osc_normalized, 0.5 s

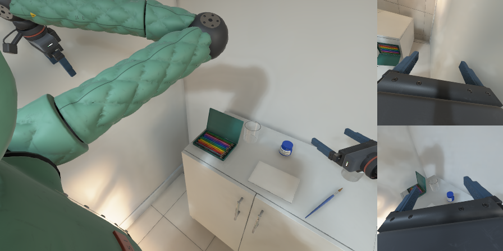R 773 -238 290, 58 79 -18, 81 -58 5, 110. L 362 562 496, 24 18 -95, -4 98 18, 101. Camera 154 -196 764, 55 51 -66, 64 -77 -6

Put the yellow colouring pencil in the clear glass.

[-0.108, 0.346, -0.210, -0.138, 0.064, 0.167, -1.00, 0.284, -0.058, 0.012, 0.359, 0.211, 0.007, -0.55]
